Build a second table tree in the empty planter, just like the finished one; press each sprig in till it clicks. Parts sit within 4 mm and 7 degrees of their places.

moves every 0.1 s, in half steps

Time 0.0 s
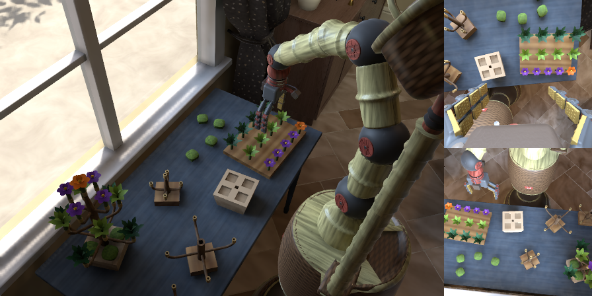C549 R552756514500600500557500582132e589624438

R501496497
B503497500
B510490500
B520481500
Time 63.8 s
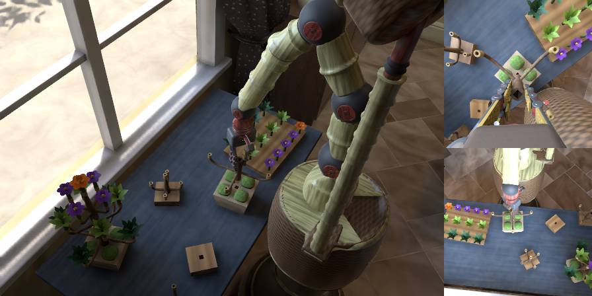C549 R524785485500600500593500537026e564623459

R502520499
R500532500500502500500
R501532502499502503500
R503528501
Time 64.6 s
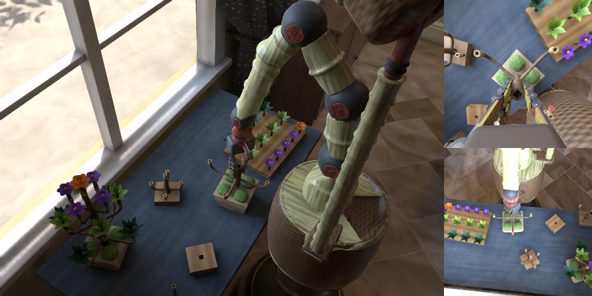C549 R523796485499600500594501535026e555629465

R503500501
hold
hold
hold
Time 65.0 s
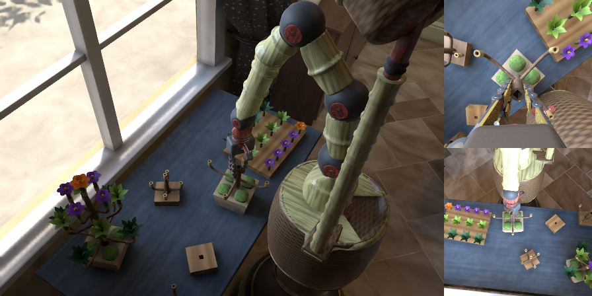C549 R523796485499600500594501535026e555629465

R502508499
R503518501
R503522501
R501516502500500500522
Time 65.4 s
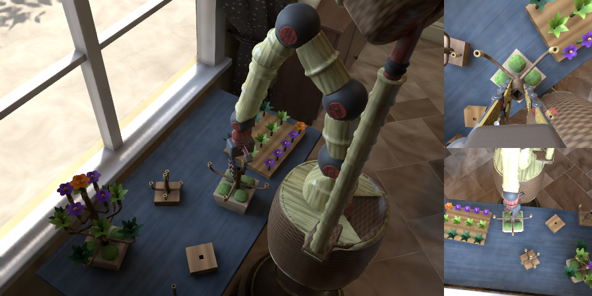C549 R523799485500600500594500535026e552631467

hold
R502500499
hold
hold
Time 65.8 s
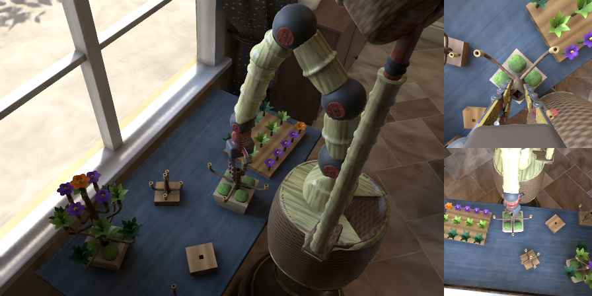C549 R523801485500600500594500535030e551632468

hold
hold
hold
hold
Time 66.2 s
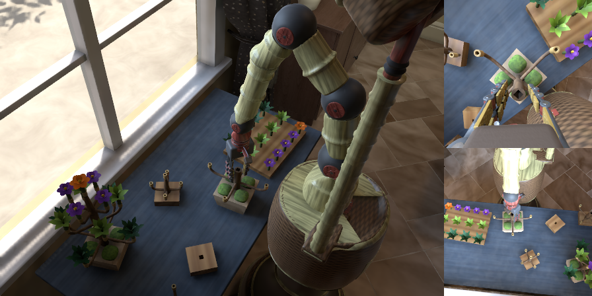C549 R523801485500600500594500535048e551632468

hold
R503486501
R503474501
R503456501
R504442505500500500540
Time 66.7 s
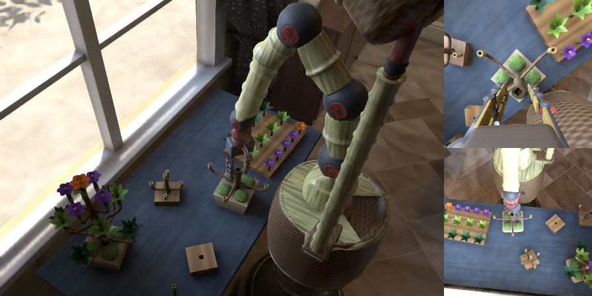C549 R523796485500600500594500535048e555629465

R501428526500500500540
R499424554500498500540
R497446586500498500540
R496476606500498500540
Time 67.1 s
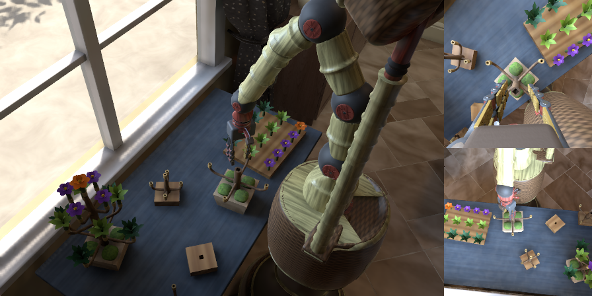C549 R523783494499600500593501536049e565623463

R496508615499498498540
R495526614
R497540608502496499500
R498546606
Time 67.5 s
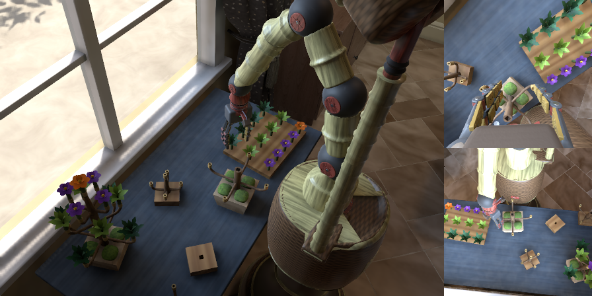C549 R522787517500600499593501538080e560629477

R499550603503496501500
R498556601
R499562594503498501500
R497564586502498499500
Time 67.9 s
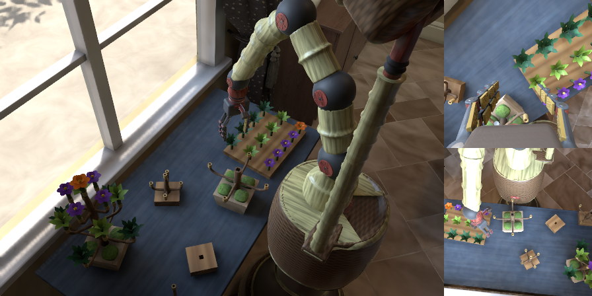C549 R521798538500600499592501540089e555640494

R497560568
R497552553503498501500
R500540533
R501528520
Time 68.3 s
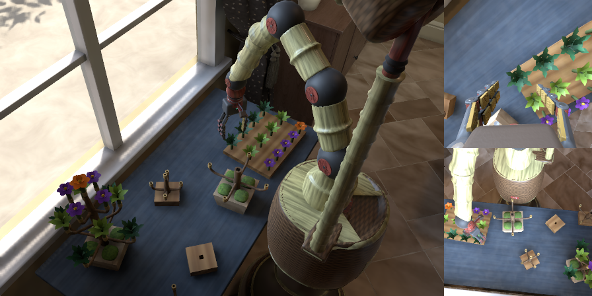C549 R520809549500600499591501541089e552650505

R501514506
R500504500
hold
hold
hold
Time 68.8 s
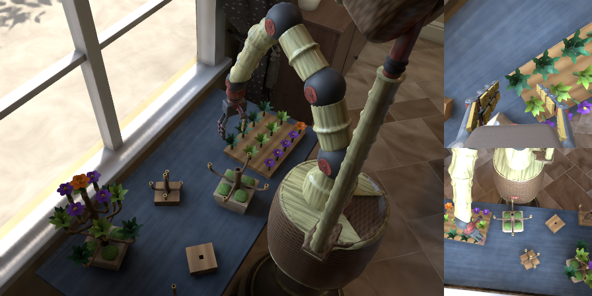C549 R520812551500600500591500541089e551652506

hold
R500496496
hold
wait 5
R499512498
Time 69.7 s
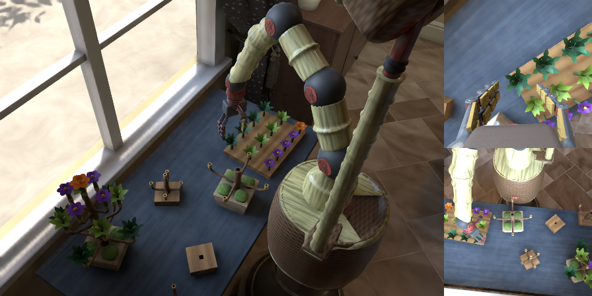C549 R520812550500600500591500541089e551652506

R498528496
R498546496
R497552499502500499500
R500544500
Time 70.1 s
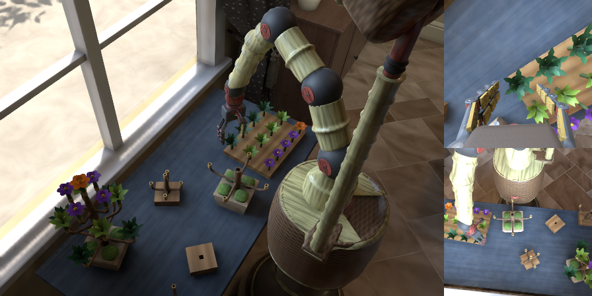C549 R520820550500600500591500541089e548658510

R501528497
R503510496
hold
hold
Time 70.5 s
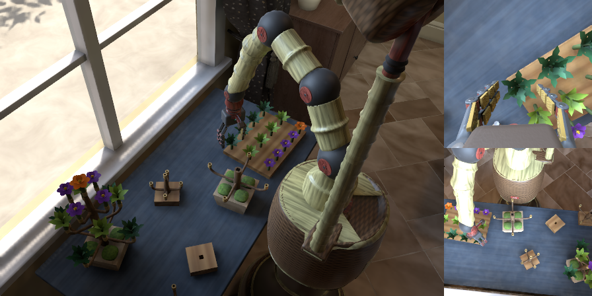C549 R520824550500600500591500541089e547661511

R500496500500500500463
hold
hold
hold
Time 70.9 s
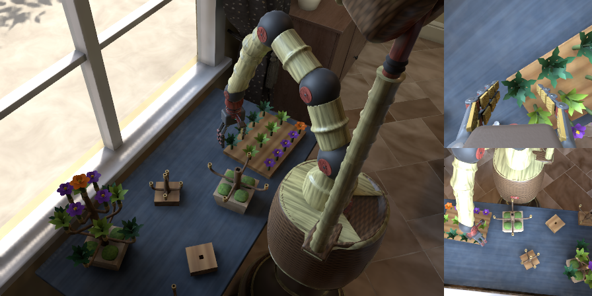C549 R520824551500600500591500541089e547661511

hold
hold
hold
hold
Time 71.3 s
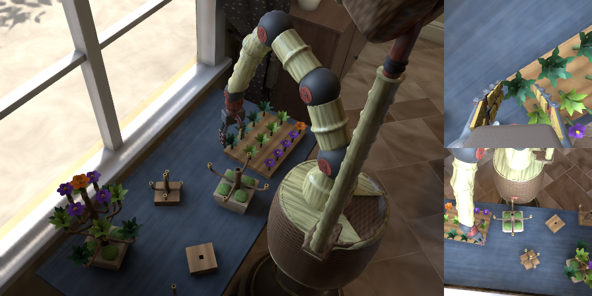C549 R520824550500600500591500541071e547661511

hold
R501498497
hold
hold
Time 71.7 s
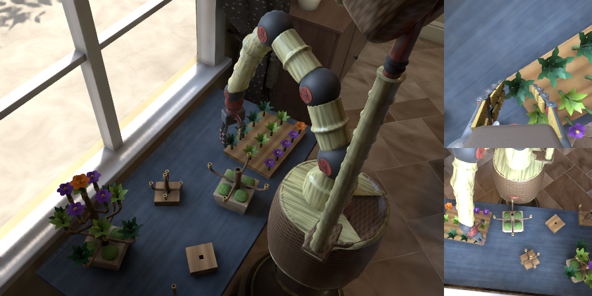C549 R520824551500600500591500541063e547661511

hold
hold
hold
hold
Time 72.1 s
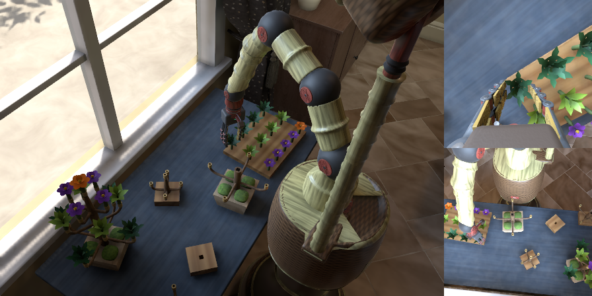C549 R520824551500600500591500541055e547661511

hold
R501492497500500500496
R501480497
R501462497
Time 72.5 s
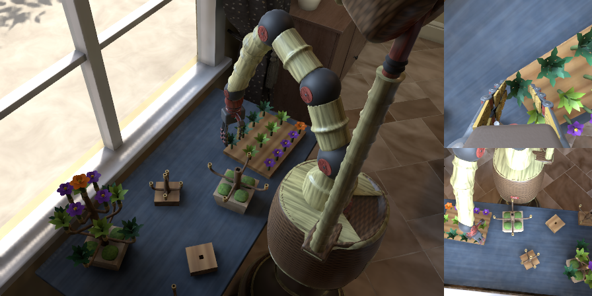C549 R519822551500600500591500541055e547660511

R502444495
R506420484500498500500
R508400471500496500500
R516392455500494500500
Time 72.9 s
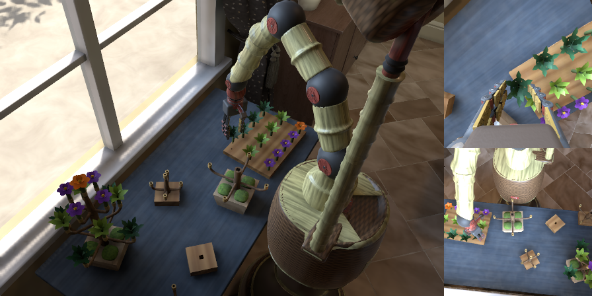C549 R521805547500600501591500543054e552649503

R521398439500492500500
R526408425497492499500
R528416420497492499500
R530422415497492499500
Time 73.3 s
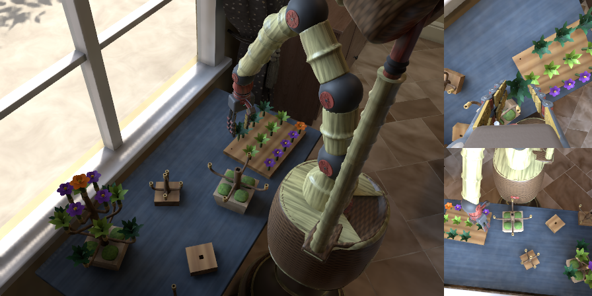C549 R526787532499600501588500548054e561633486

R534428410497490499500
R537438402497490499500
R539452397497492499500
R542468393497492499500
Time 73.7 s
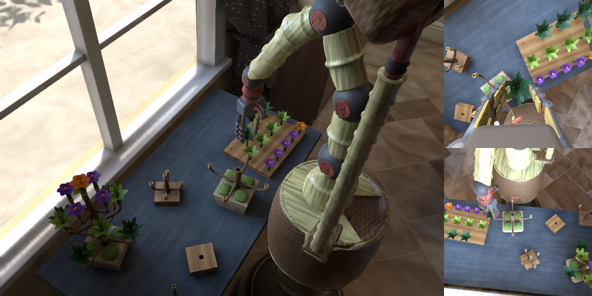C549 R533776512499600501585500553054e572623467

R543482391497492499500
R545494392497492499500
R545500396497492499500
R539504410497494499500
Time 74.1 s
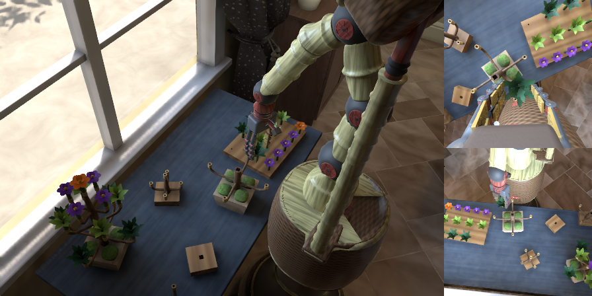C549 R542775491500600501582500558064e582618453

R533506426497496499500
R523506447
R517504465498498501500
R509500482
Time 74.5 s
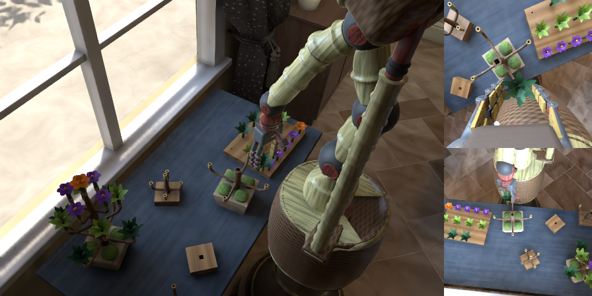C549 R546776481500600501581500559068e587617447

hold
hold
hold
hold
hold
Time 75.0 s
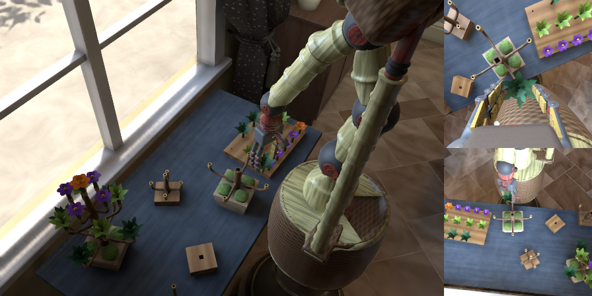C549 R546776480500600500581500559069e587617447

R504496503
hold
hold
hold
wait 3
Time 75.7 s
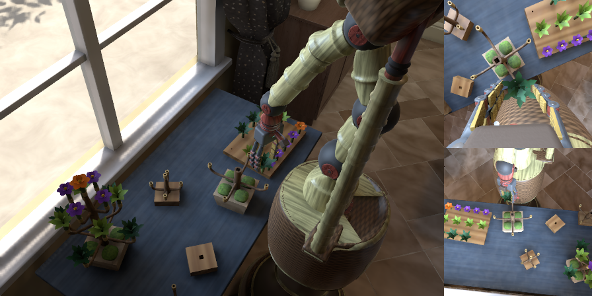C549 R546776481500600500581500559069e587617446

R509502487
R516506474
R523514460
R525520455500500500500
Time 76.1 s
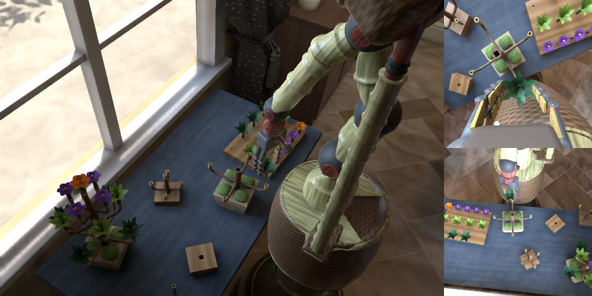C549 R549779475500600500581500559069e588617445

R519524466
R510524484
R504520498
R503518501
